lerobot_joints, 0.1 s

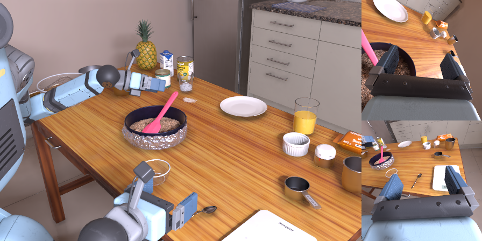R joints 18 10 -18 126 -124 60 -23, 524 -63 1008, 49 86 -12, 87 -50 2, 94. L joints -33 39 39 139 25 -50 -125, 412 559 975, 92 26 -30, 37 -84 40, 94. Torso joints 219. Camera 607 -621 1461, -9 88 -46, 100 9 -2
{"right_j1.pos": 17.6, "right_j2.pos": 10.4, "right_j3.pos": -18.3, "right_j4.pos": 125.8, "right_j5.pos": -124.4, "right_j6.pos": 59.7, "right_j7.pos": -22.8, "right_grip.pos": 100, "left_j1.pos": -32.5, "left_j2.pos": 39.2, "left_j3.pos": 39.5, "left_j4.pos": 139.0, "left_j5.pos": 24.7, "left_j6.pos": -50.4, "left_j7.pos": -125.0, "left_grip.pos": 100, "t1.pos": 219.3}

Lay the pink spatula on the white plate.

{"right_j1.pos": 17.6, "right_j2.pos": 10.4, "right_j3.pos": -18.3, "right_j4.pos": 125.8, "right_j5.pos": -124.4, "right_j6.pos": 59.7, "right_j7.pos": -22.7, "right_grip.pos": 100, "left_j1.pos": -30.5, "left_j2.pos": 44.3, "left_j3.pos": 34.4, "left_j4.pos": 136.1, "left_j5.pos": 21.4, "left_j6.pos": -63.9, "left_j7.pos": -117.4, "left_grip.pos": 100, "t1.pos": 218.4}
